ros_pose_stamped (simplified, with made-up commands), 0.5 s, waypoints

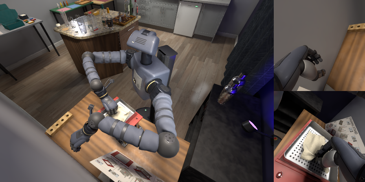R 350 116 215, 0 0 -100, -37 93 0, 0, tips 15 36 126, 21 51 126, 4 51 126, -12 47 122, -28 49 109. L 570 264 272, 9 -1 -100, -99 9 -9, 25, tips 15 -27 125, 21 -67 126, 4 -67 125, -13 -67 122, -27 -69 109. Base. Camera 392 607 950, -26 -60 -75, -90 43 -2
right_pose: {position: {x: 0.3503, y: 0.1163, z: 0.2155}, orientation: {x: -0.189, y: 0.982, z: 0.000, w: 0.001}}
right_gripper: {position: 0.0000}
right_thumb: {thumb_x: 0.0145, thumb_y: 0.0364, thumb_z: 0.1256}
right_index: {index_x: 0.0215, index_y: 0.0509, index_z: 0.1258}
right_middle: {middle_x: 0.0038, middle_y: 0.0514, middle_z: 0.1261}
right_ring: {ring_x: -0.0124, ring_y: 0.0465, ring_z: 0.1221}
right_little: {little_x: -0.0276, little_y: 0.0490, little_z: 0.1095}
left_pose: {position: {x: 0.5698, y: 0.2644, z: 0.2721}, orientation: {x: -0.675, y: 0.737, z: -0.032, w: 0.029}}
left_gripper: {position: 0.0247}
left_thumb: {thumb_x: 0.0150, thumb_y: -0.0268, thumb_z: 0.1247}
left_index: {index_x: 0.0208, index_y: -0.0665, index_z: 0.1258}
left_middle: {middle_x: 0.0038, middle_y: -0.0666, middle_z: 0.1250}
left_ring: {ring_x: -0.0128, ring_y: -0.0667, ring_z: 0.1220}
left_little: {little_x: -0.0273, little_y: -0.0691, little_z: 0.1093}
base: {forward: 0.0000, left: 0.0000, turn_left: 0.000}

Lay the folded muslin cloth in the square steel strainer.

right_pose: {position: {x: 0.3504, y: 0.1162, z: 0.2155}, orientation: {x: -0.189, y: 0.982, z: -0.001, w: 0.001}}
right_gripper: {position: 0.0178}
right_thumb: {thumb_x: 0.0153, thumb_y: 0.0300, thumb_z: 0.1243}
right_index: {index_x: 0.0210, index_y: 0.0644, index_z: 0.1256}
right_middle: {middle_x: 0.0036, middle_y: 0.0639, middle_z: 0.1254}
right_ring: {ring_x: -0.0124, ring_y: 0.0633, ring_z: 0.1227}
right_little: {little_x: -0.0282, little_y: 0.0625, little_z: 0.1094}
left_pose: {position: {x: 0.5699, y: 0.2642, z: 0.2721}, orientation: {x: -0.674, y: 0.737, z: -0.032, w: 0.030}}
left_gripper: {position: 0.0246}
left_thumb: {thumb_x: 0.0154, thumb_y: -0.0266, thumb_z: 0.1245}
left_index: {index_x: 0.0208, index_y: -0.0665, index_z: 0.1257}
left_middle: {middle_x: 0.0038, middle_y: -0.0667, middle_z: 0.1250}
left_ring: {ring_x: -0.0127, ring_y: -0.0662, ring_z: 0.1218}
left_little: {little_x: -0.0272, little_y: -0.0684, little_z: 0.1094}
